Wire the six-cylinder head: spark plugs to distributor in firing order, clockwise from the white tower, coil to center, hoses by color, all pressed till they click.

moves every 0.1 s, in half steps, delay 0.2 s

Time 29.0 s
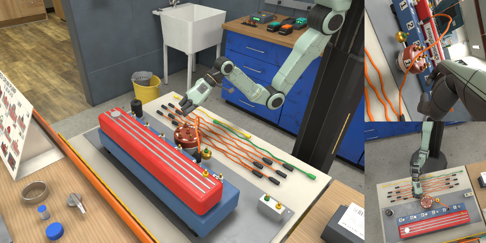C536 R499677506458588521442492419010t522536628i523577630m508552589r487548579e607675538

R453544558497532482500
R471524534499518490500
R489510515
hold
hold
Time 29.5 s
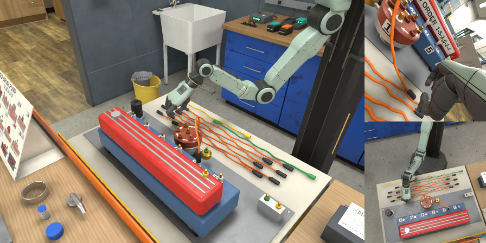C536 R489688520478594526423500436010t522536628i523577630m508552589r487548579e598671540

hold
R498514499
R500530500502498501500
R499548502503494502500
R499556502502492504500
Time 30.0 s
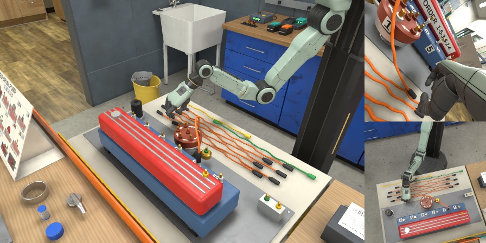C536 R489691520478594527424500435010t522536628i523577630m508552589r487548579e599671540

R501556503
R501546503
R500530500
R500518500t500501500i500498500
R500508500t500504500i500495500
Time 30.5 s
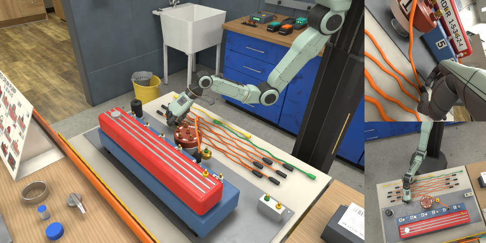C536 R489704520475593527426500433010t522536628i523577630m508552589r487548579e604674542

R500504500500498500500
R500502500i500495500
R500502500t500502500i500495500
Rt500497500i500499500
Rt501509495i502490494m500500499r500500498
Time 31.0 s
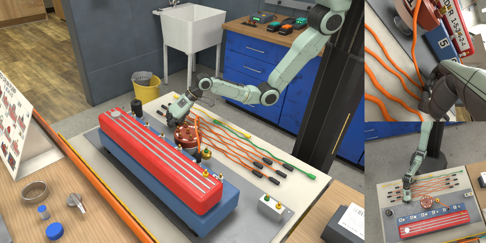C536 R489705520475593527427500432004t522539629i524572631m508552589r487548579e604674542

Rt503523488i505478486m500500496r500500496
Rt505531481i507472480
Rt505530482m500500496r500500496
R500496500t504529483i506473481m500500496r500500497
R500480500t504525486i505476484m500500496r500500497
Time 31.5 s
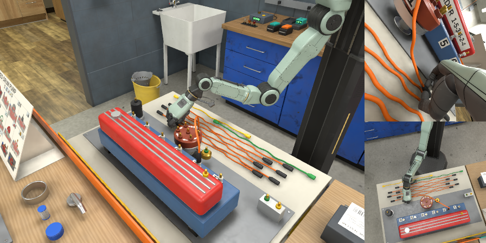C536 R489705520475593527427500432002t522540628i524570631m508552584r487548575e604674542

R500460500t503521488i504479487m500500496r500501497
R502432497496504500500t503517491i503482489m500500496r500501497
R504412493488508497500t502514493i502485491m500500496r500501497
R508420482470516492500t503515492i502484490m500500497r500501497
R513440473453524485500t503518490i502481488m500501497r500501497
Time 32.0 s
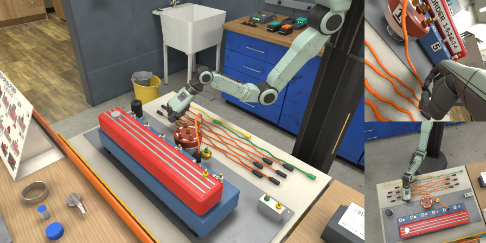C536 R490692519476594524425497434001t521541628i526570631m508552579r487549570e600672541

R517452471445528483500t504522488i505479486r500501498
R518454469444530484500t504525486i505476484m500502499r500502499
R516454468445530483500t504521488i504479486m500502499r500502499
R516454468445528483500t503517491i503483489m500501498r500501498
R516454468445526483500t503514493i503485491m500500499
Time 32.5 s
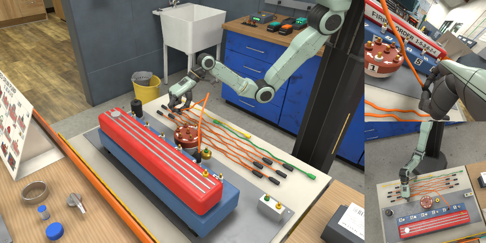C536 R495676508491596475408483465003t522540628i524570631m508555575r487552567e599671544

R516454468444526482500t503517491i503483489r499500500
R514454467444526482500t503513494i500486491
R514454467444526482500t504517492i501483489m500500501r500500501
R514454467443524479500t504520490i503480487
R512458463445522480500t504523488i503477485
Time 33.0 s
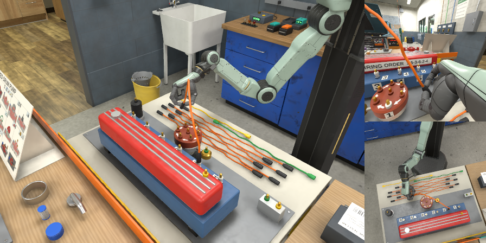C536 R499663498494575434401488494002t522540628i526570631m508554575r486552567e603674546

R495474440460516486500t505526485i506475483
R479494416477508492500t505529483i506473480
R468506410490504497500t505530481i506472478
R471514419
R479516444
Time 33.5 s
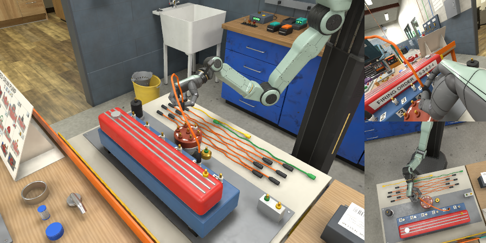C536 R495657477493551415400501509002t521541628i524570631m508554575r486552567e604674541

R487514470
R495508488
Rt505526484i506474481
R500500500t505523487i505477484m500501498r500501498
Rt504519490i504481487m500501497
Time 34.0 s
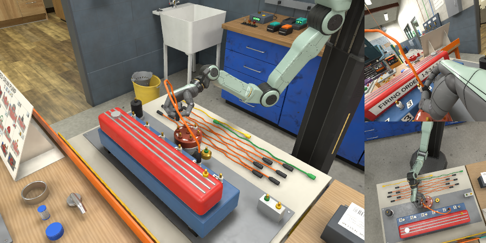C536 R493659471492552415400500509002t521541628i524570631m508554575r486552567e602673537

Rt503515493i503484490
R500502500500498500500t503513493i503485491m500499500r499500500
R500508500496492500500
R499516502491484499500m500499502r500500501
R499530502488480497500
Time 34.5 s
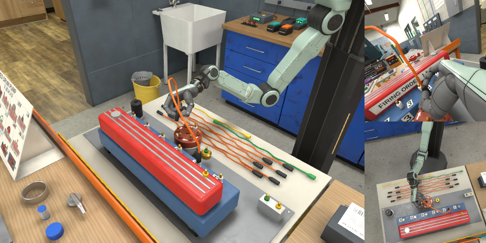C536 R493661471496550413400500505003t522540628i525570631m508554573r486552566e602673538

R499536502488482497500
R500530500492494498500t503516493i503485491m500500501r500499501
R500520500498504499500t503519491i504482489
R501514498500496500500t503521490i504481487
R500510500499484502500t503519491i504482489
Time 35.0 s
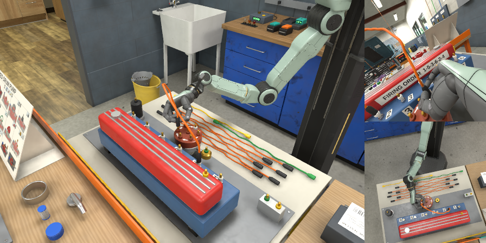C536 R493668471504544410400502497003t522540628i524569631m508554575r486552567e602673540

R500512500496494502500t503516493i503485491r500501500
R501514498496512502500t503515493
Rt503519491i504482489
R504510498500504500500t503522489i505479486
Rt504525487i506476484
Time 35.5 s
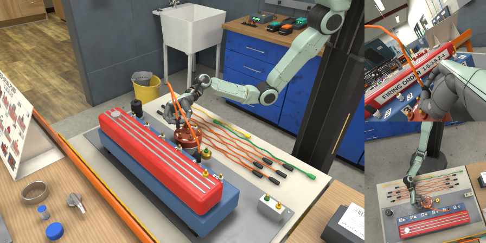C536 R493669471503542409400499496002t523540628i524570631m508554575r486552567e602673540

Rt504527484i506474481r500499500
Rt504530482i507472479
hold
hold
hold
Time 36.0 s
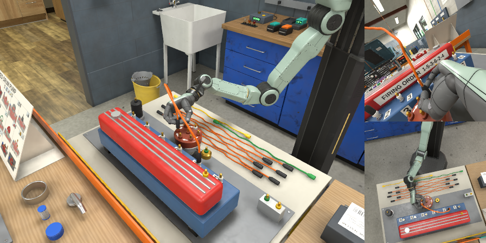C536 R493669471503541409400499496002t523541628i524570631m508554575r486552567e603674540

hold
hold
hold
R500518496496494502500
R500526496492490507500
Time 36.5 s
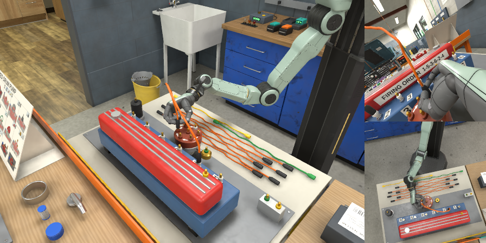C536 R493669470503541409400499496002t523541628i524570631m508554575r486551567e603674540

R500528496492508507500
R500528496495522504500
R503530495497498501500
R500530493500466500500
R499528495501470498500
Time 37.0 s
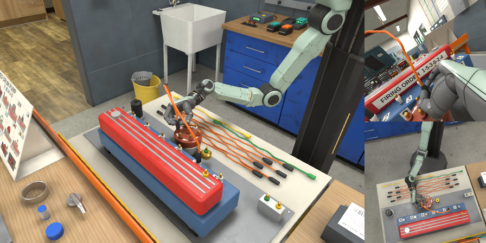C536 R493670470500536407400492498001t525541628i524570630m508554575r486551567e605675541

R503528495500510496500
R506528494500540496500
R506526494501520498500
R501522494501480498500
R499520495500464496500
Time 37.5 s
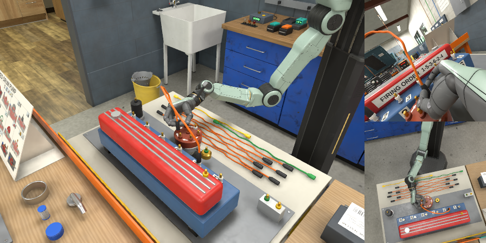C536 R493672470497536407400492500001t526541628i524570630m508554575r486551567e607676541

R500514496504488493500
R504508498509516492500
R504500500508516493500
R502496501505506496500
hold
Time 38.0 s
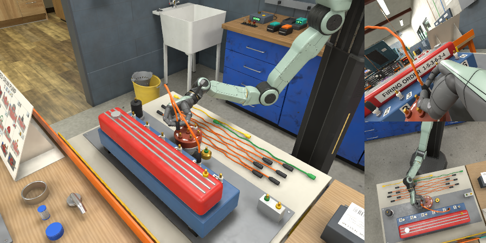C536 R493671470503540409400496494001t525541628i524570630m508554575r486551567e603674541

hold
hold
Rt502521488i505479487
Rt500507497i501493497
R502498501501500498500t500499500i500500501
Ri500501500
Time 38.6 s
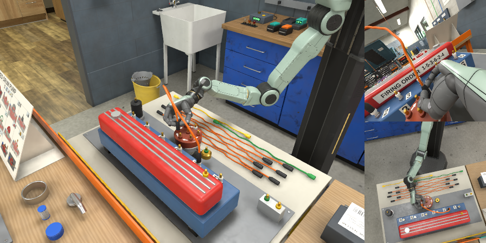C536 R493671471503541409400497495002t524541628i524570631m508554575r486551567e603674541

Rt501499499
Ri500500499
Rt501497499i500502499
R500500500t499495500i499506499m500499505r500498504
Ri499506499m500499507r500497507
Rt498498501m500500507r500498509
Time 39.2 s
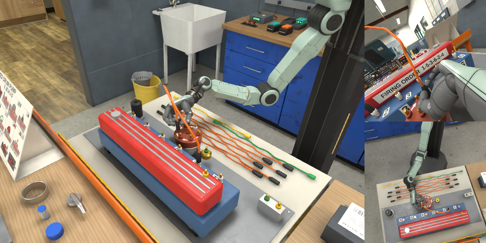C536 R493671471504541409400498495007t525538628i524573631m508554575r486551567e603674541

R501498503i500501500m500500507r500499507
R500490512t499501500i500499500m500500507r500500506
R500478528t499501500m500499506
R511460562
R519452592503498502500
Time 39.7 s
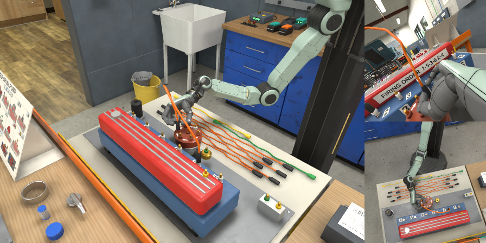C536 R493670473503541409400498495011t523535629i523578630m508553587r486548578e603674542

R514464605514496508500
R502484600528494516500
R483510585544490523500
R468530567557488528500
R462540561562486529500
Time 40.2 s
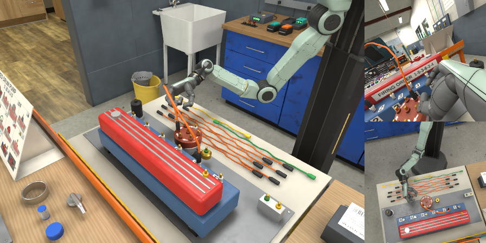C536 R495662497501554416401490492010t522536629i523577630m508552589r486549579e601673550

R462538561562486529500
R464536562561486530500
R465538561560486528500
R463538560560486528500
R462538559561484526500
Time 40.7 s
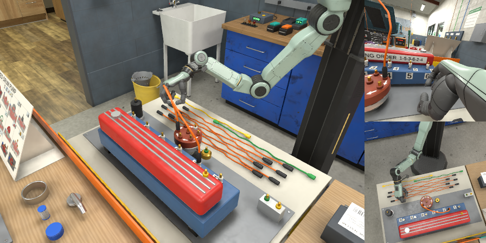C536 R485674517489590458409475468010t522536629i523577630m508552589r486549579e594668552

R462540559562484524500
R462538559561484526500
R463536560562482524500
R465536556559484522500
R472528544547488518500
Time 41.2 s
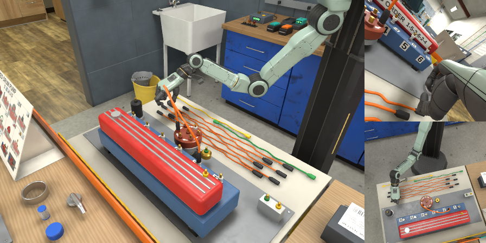C536 R473685536469594510422481441010t522536629i523577630m508552589r486549579e592667550

R481520528532492512500
R491508511515496506500
R499502502
hold
hold
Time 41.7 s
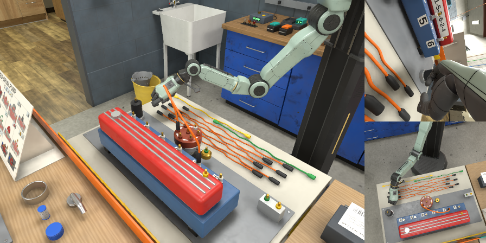C536 R468690546457583536429493430010t522536629i523577630m508552589r486549579e593668550

R500514500
R500528500
R501544498500498500500
R499554497
R501552498
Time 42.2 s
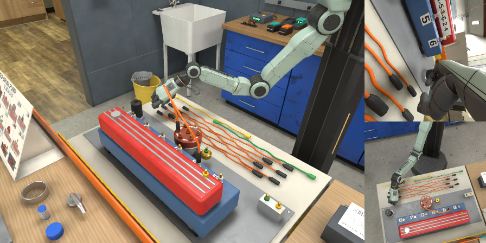C536 R467696545457583535429493430010t522536629i523577630m508552589r486549579e594669550

R500540500
R500526500
R500516500i500499500
R500510500t500504500i500496501
hold
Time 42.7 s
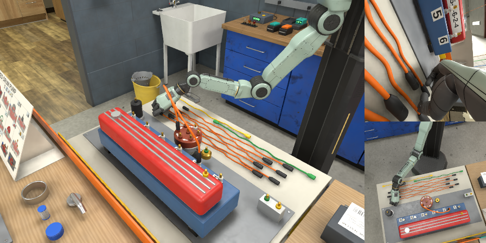C536 R467705545457583535429493430010t522536629i523577630m508552589r486549579e596670550

R502506501i501495500
R500506500t501503500i501495500
R500506500i501495500
Rt501498500i500499500
Rt502511494i502488493m500500498r500500499
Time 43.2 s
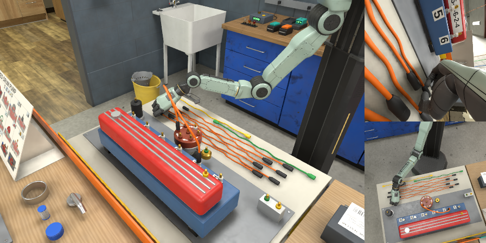C536 R467706545457583535429493430004t521539629i524571631m508552589r486549579e596670549

Rt504524487i505477486m500500496r500500496
Rt506531481i507472480
Rm500500496r500500496
R500490500t506532480i507471479m500500496r500500497
R500470500m500500496r500501497
